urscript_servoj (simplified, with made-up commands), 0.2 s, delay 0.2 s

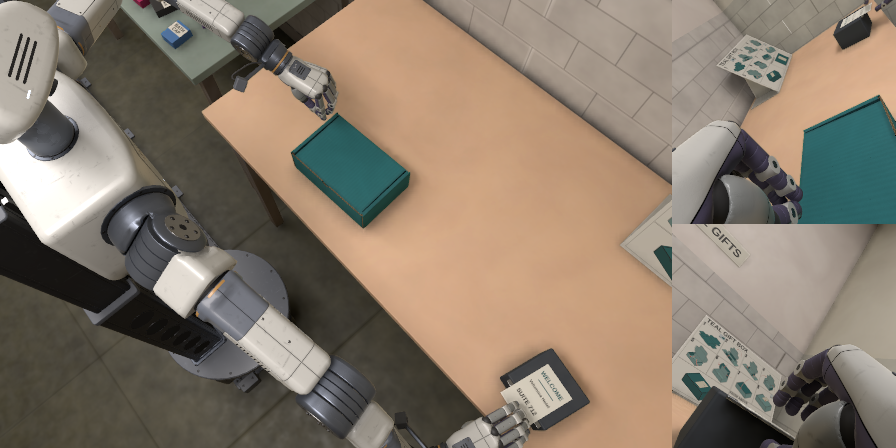R joints 35 73 -134 44 121 93 31, 353 -767 880, 88 -20 -43, 42 -9 90, 30, tips 15 25 125, 21 69 125, 4 69 126, -13 70 122, -27 72 110. L joints 85 35 -102 108 70 -22 14, 505 -47 975, 11 -29 -95, -34 89 -31, 0, tips 14 -38 124, 21 -49 125, 4 -51 125, -13 -51 122, -27 -53 109. Torso joints 730. Camera 140 -618 1933, 20 33 -92, 75 -66 -7
right: servoj([0.6193, 1.2678, -2.3315, 0.7686, 2.1048, 1.6152, 0.5472])
right: rq_move(176)
right: set_thumb([0.015, 0.025, 0.125])
right: set_index([0.021, 0.069, 0.125])
right: set_middle([0.004, 0.069, 0.126])
right: set_ring([-0.013, 0.070, 0.122])
right: set_little([-0.027, 0.072, 0.110])
left: servoj([1.4876, 0.6059, -1.7843, 1.8805, 1.2144, -0.3904, 0.2471])
left: rq_move(255)
left: set_thumb([0.014, -0.038, 0.124])
left: set_index([0.021, -0.049, 0.125])
left: set_middle([0.004, -0.051, 0.125])
left: set_ring([-0.013, -0.051, 0.122])
left: set_little([-0.027, -0.053, 0.109])
set_torso([0.730])

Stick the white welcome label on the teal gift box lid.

right: servoj([0.6204, 1.2501, -2.3198, 0.7263, 2.1040, 1.5852, 0.5639])
right: rq_move(177)
right: set_index([0.021, 0.069, 0.126])
left: set_thumb([0.015, -0.044, 0.124])
left: set_index([0.021, -0.048, 0.125])
left: set_middle([0.004, -0.050, 0.125])
left: set_little([-0.028, -0.053, 0.109])
